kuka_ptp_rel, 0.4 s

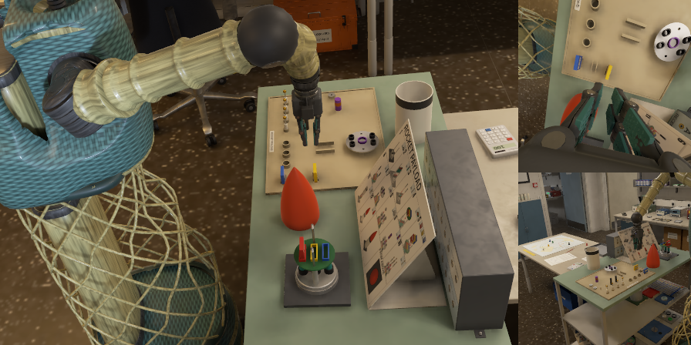R joints 117 26 42 118 -80 -50 -3, 618 -79 197, -1 -1 -100, 98 -17 -1, 18. Torso joints 796. Base. Camera 419 -1478 1349, 2 74 -67, 98 -14 -13

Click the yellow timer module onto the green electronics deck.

PTP_REL {A1 -7.24, A2 -6.13, A3 -0.83, A4 -5.71, A5 -4.14, A6 3.71, A7 4.03}
